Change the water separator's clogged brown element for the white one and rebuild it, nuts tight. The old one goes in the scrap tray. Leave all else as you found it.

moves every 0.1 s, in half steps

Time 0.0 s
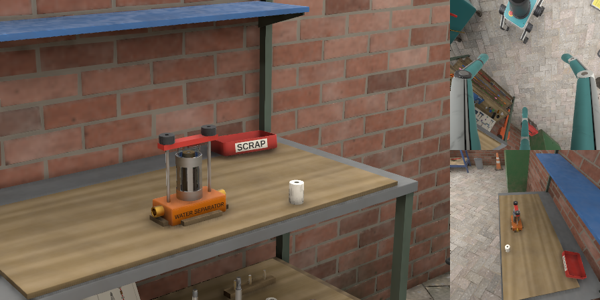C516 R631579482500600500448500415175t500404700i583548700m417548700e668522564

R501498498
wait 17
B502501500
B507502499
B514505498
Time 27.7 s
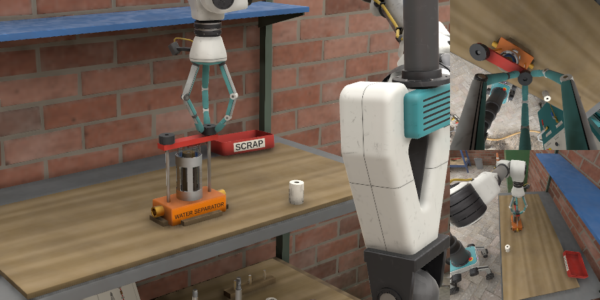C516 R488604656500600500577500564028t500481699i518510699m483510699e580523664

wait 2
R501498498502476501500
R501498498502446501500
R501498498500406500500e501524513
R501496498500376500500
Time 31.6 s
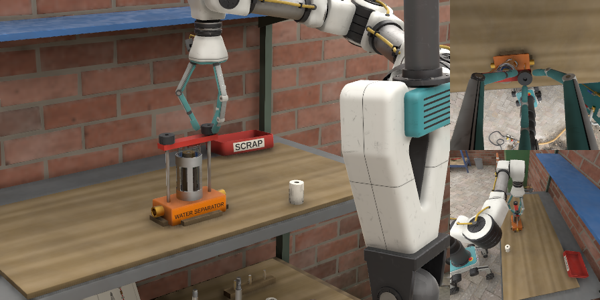C516 R488604656499600500600501506039t500474699i523513700m477513699e577549673

R501498498500504500500t500499500
R501498498500526500500
R501498498500554500500
R500498496500590500500
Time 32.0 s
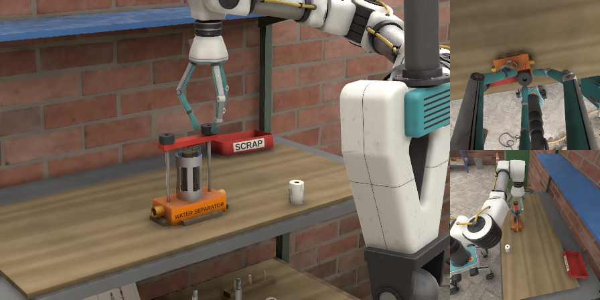C516 R488604656499600500599501490040t500473699i523513700m477513699e577549673

R500498496500618500500e503488499
R500496496500636500500
R500496496500646500500e506482496
R500496496500648500500
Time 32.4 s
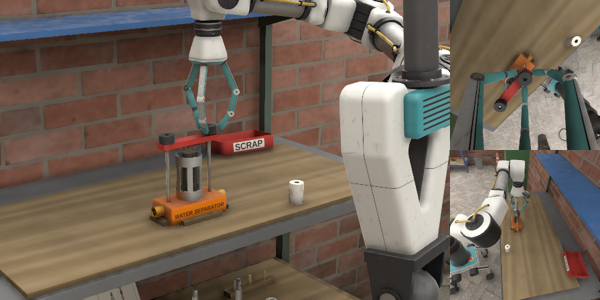C516 R488604656500600500566501425040t500473699i523513700m477513699e577547673

R501496496500648500500e506478496
R501498498500648500500
R501498498500648500500
R500500496498650499500e501486496
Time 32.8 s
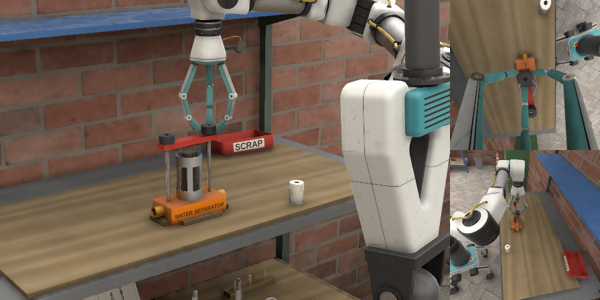C516 R488604656500600501490501401040t500473699i523513700m477513699e578543672

R499500497498650499500
R500498496500650500500e502480494
R501494496500646500500
R501496496500628500500e504480495
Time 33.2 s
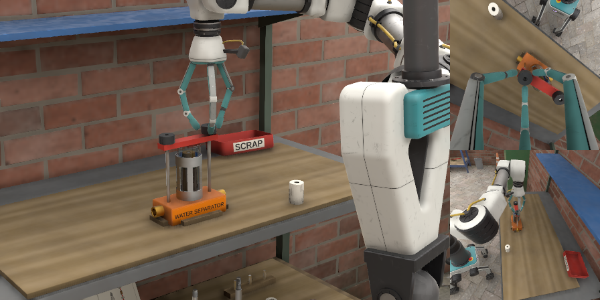C516 R488604656500600500420500440040t500473699i523513700m477513699e578540671

R501496496500602500500t500502500i498499500m502499500
R499498497500566500500t500508500i496497500m507496500
Rt500505500i496497500m504498500
Rt500505500i496498500m504498500
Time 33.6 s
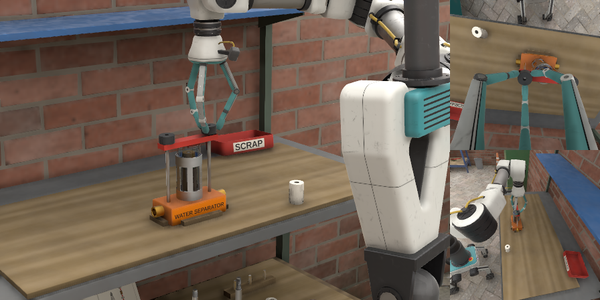C516 R488604656500600500404500474031t500478700i519511700m481511700e579538671

Rt500499500i495498500m499500500
Rt500504498i495497498m505496498
Rt500511496i487493495m513492495
Rt500513497i486492495m516491495
R501498498500496500500t500512497
R501498498500476500500m514491495
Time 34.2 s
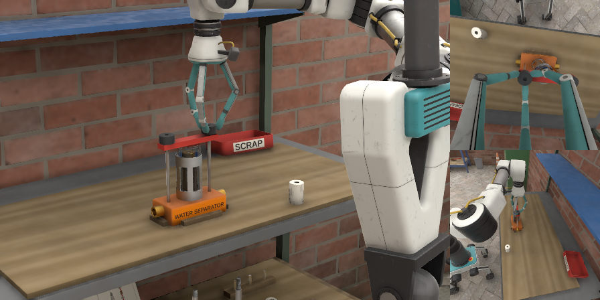C516 R488604656500600500404500474028t500480699i517510699m482511699e579538671

R501498498500448500500
R501498498500410500500e500514504
R501496498502380501500
R499496497502362501500
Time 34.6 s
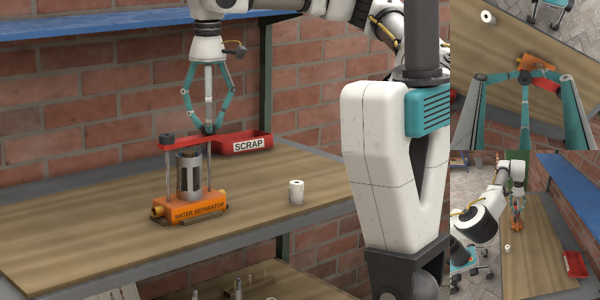C516 R488604656500600500422500438028t500480699i517510699m482511699e578540671

R499498497502354501500e498520506
R499498497500352500500
R501498498500350500500t500512497i486491495m514490495
R501496498500350500500t500513496i483489494m517488494e498522506
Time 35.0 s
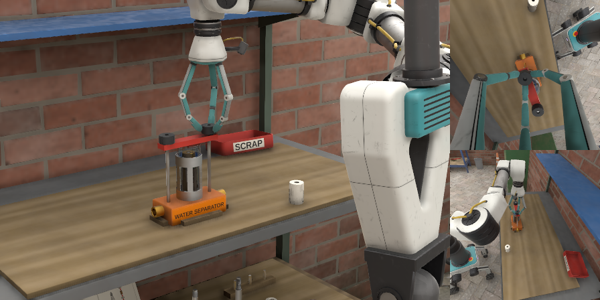C516 R488604656500600500491500400028t500480699i517510699m482511699e578543672

R501496498500350500500t500511497i487491495m513490495
R500496496502352501500t500512496i485490494m516489494
R500498496502352501500e500518506
R500496496502352501500
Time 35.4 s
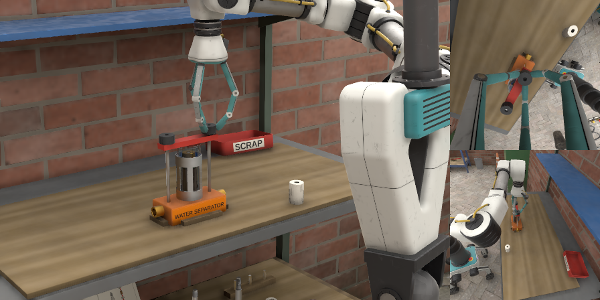C516 R488604656500600500568500426028t500480699i517510699m482511699e577546673

R500496496500354500500
R500498496500372500500t500513496i484489494m517488493
R501498498500396500500t500515496i482488493m519487493e503512503
R501494498500434500500t500516495i481488492m520486492
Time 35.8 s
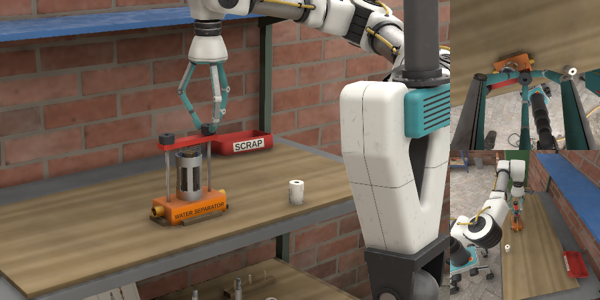C516 R488604656500600500600500491027t500480699i517510699m482511699e577549673

R501490496
R501492496500488500500
hold
hold
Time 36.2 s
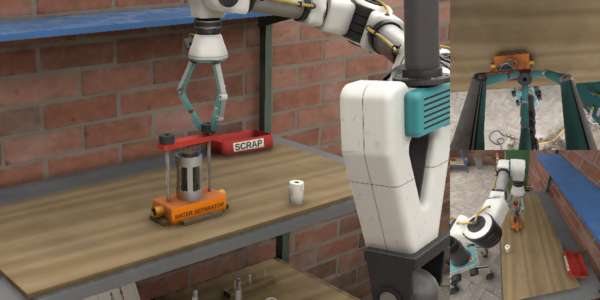C516 R488603656500600500600500506027t500480699i517510699m482511699e577548673

hold
R500484496
R503470499500502500500
R519454512500516500500
R538452528500538500500
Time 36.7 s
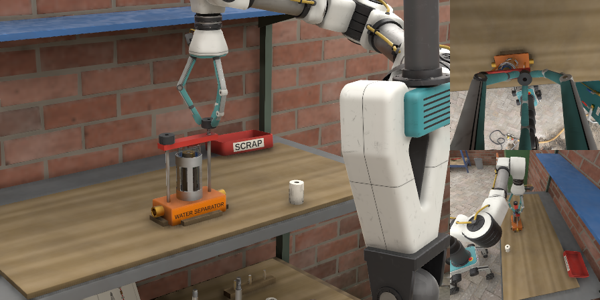C516 R489600656500600500600500505027t500480699i517510699m482511699e577547673

R561468546500576500500
R574492557500608500500e581500513
R576522558500632500500e587510513
R573544555501642498500e582514511
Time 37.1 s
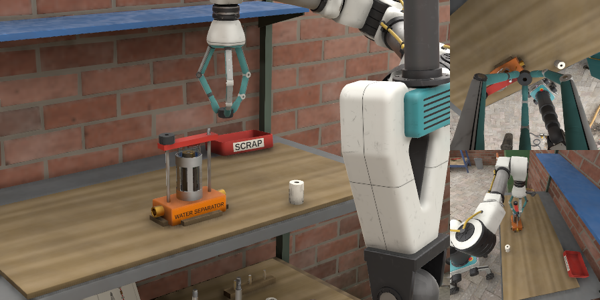C516 R499597665499600500590501456027t500480699i517510699m482511699e589546675

R563564547501646498500e574524510
R554576539501646498500e566530507
R544588530501646498500e555534509
R537594526500646500500e547540506
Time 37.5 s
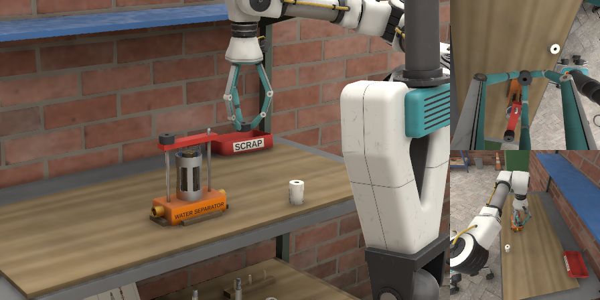C516 R509609672500600500529500404027t500480699i517510699m482510699e599550676

R529598520500646500500e539538505
R525600514500646500500e533538504
R518600509500646500500e525534503
R514604508500642500500
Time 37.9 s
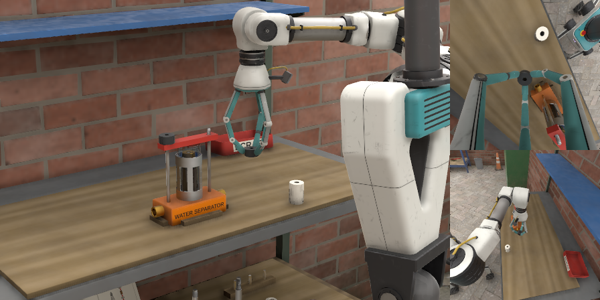C516 R513626676500600500450500413027t500480699i517510699m482510699e605556677

R509608506500626500500
R506612500500602500500i482488493m520485492
R504596500500566500500
R503572499
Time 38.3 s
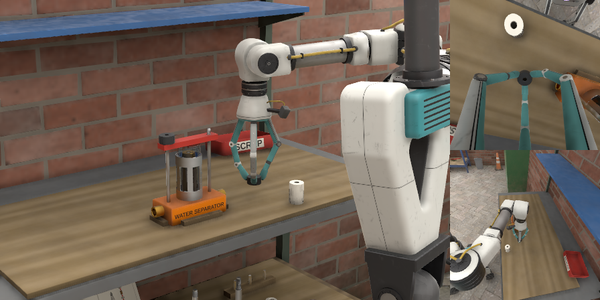C516 R514643677501600500409500458027t500480699i517509699m482510699e606563677

R501544498
R501524496
R501512496
Rt500512497i487490495m515489494
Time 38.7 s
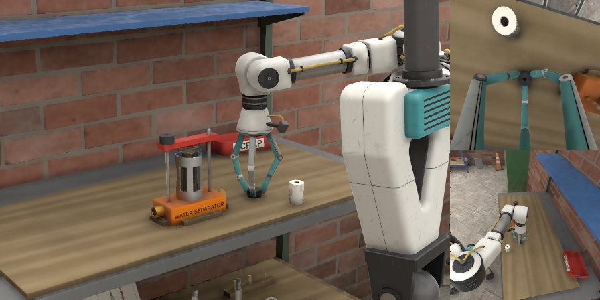C516 R514650677500600500407500463027t500480699i517509699m482510699e606565677

Rt500504499i495497499m505496499
Rt500499500i501500500m499500500
Rt500499500i501501500m499501500
Rt500499500i501501500m498501500
Rt500498500i502501500m498501500
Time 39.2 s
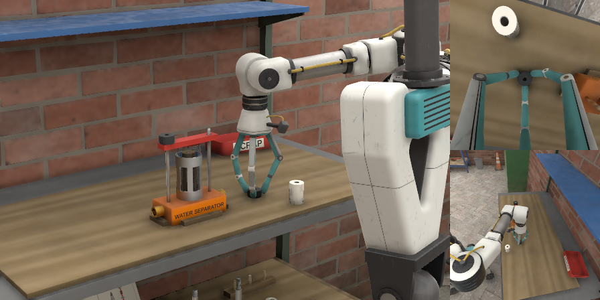C516 R515650677500600500407500463032t500478699i519511699m480512699e606565677

Rt500494500i505503500m495502500
Ri505503500m496502500
Ri504502500
Ri502501500m499501500
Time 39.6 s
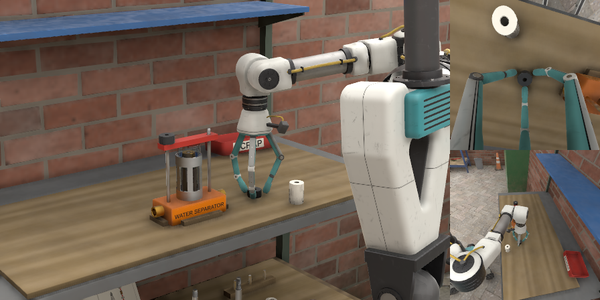C516 R515650677500600500407500463044t500472699i525514699m475514699e606565677

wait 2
R499490497
R499484497
R499470497e503484499
R500456496500504500500
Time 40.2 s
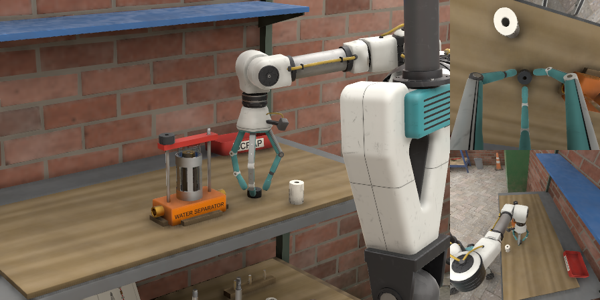C516 R514647677500600500407500463044t500472699i525514699m475514699e606564677

R498428495500516500500
R495400491500536500500
R486374486501570498500
R477360478501600498500
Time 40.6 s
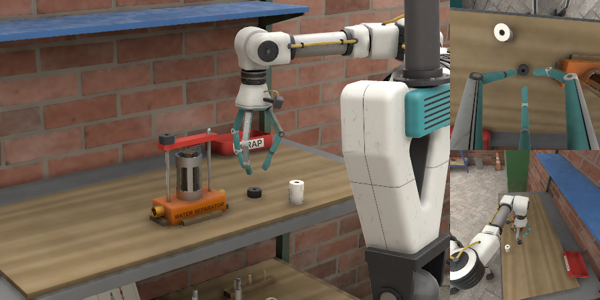C516 R513632676500600500401500486044t500472699i525514699m475514699e606559677

R461360467501624498500
R449364456501634498500
R434376444500640500500e429422484
R422388432500640500500e420420479
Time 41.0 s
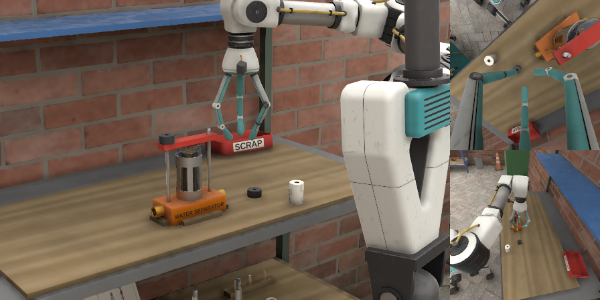C516 R505611669500600500417501556044t500472699i525514699m475514699e597550676

R410408423500642500500e408420472
R400424417500642500500e397428466
R393444412500642500500
R388458408500640500500
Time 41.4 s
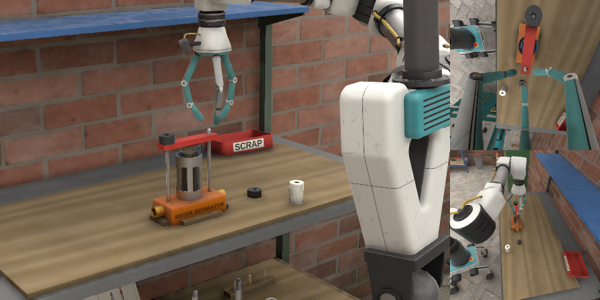C516 R488599656501600500481500598044t500472699i525514699m475514699e581536671

R388474404500636500500
R389490406500626500500e391460444
R402504416501594503500
R422516432501560503500
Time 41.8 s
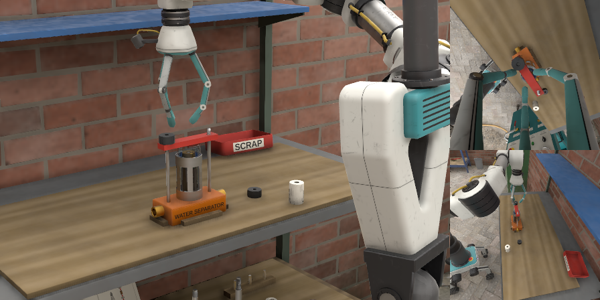C516 R471597642501600500544500590044t500472699i525514699m475514699e562529662

R451532457501530503500
R477542478
R492540493
R501528496t500502500i498499500m502499500
